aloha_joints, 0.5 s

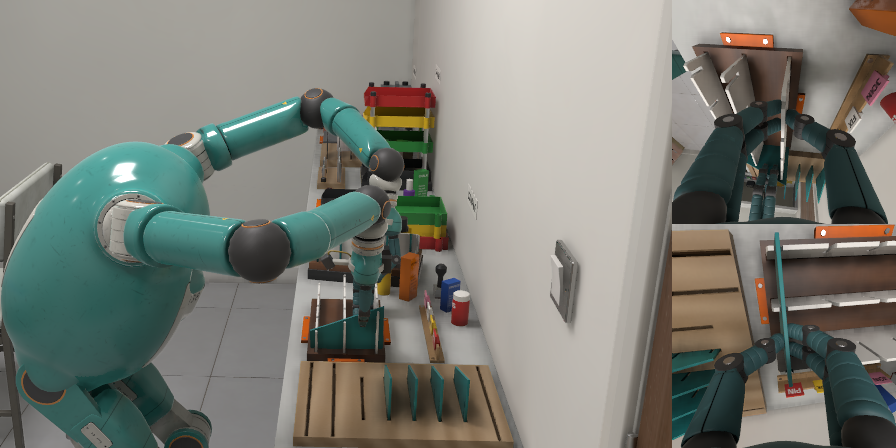R joints 112 75 -74 110 104 -83 -30, 487 -185 68, -2 11 -99, 0 99 11, 0, tips 0 -6 144, 12 9 146, -12 9 146. L joints 134 51 -101 91 -56 63 58, 516 8 75, -9 -28 -96, 100 -3 -8, 0, tips 0 8 144, 12 -7 146, -12 -7 146. Torso joints 369. Base. Camera 437 -1618 754, 0 94 -33, 100 1 2
[2.338, 0.883, -1.755, 1.596, -0.974, 1.099, 1.011, 0.00, 0.000, 0.008, 0.144, 0.012, -0.007, 0.146, -0.012, -0.007, 0.146, 1.957, 1.307, -1.299, 1.915, 1.807, -1.457, -0.519, 0.00, 0.000, -0.006, 0.144, 0.012, 0.009, 0.146, -0.012, 0.009, 0.146, 0.369, 0.000, 0.000, 0.000]

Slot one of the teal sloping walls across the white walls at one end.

[2.331, 0.877, -1.758, 1.589, -0.975, 1.098, 1.007, 0.00, 0.000, -0.014, 0.132, 0.012, 0.010, 0.137, -0.012, 0.011, 0.137, 1.937, 1.300, -1.319, 1.913, 1.785, -1.428, -0.525, 0.00, 0.000, 0.012, 0.134, 0.012, -0.010, 0.137, -0.012, -0.008, 0.137, 0.370, 0.000, 0.000, 0.000]
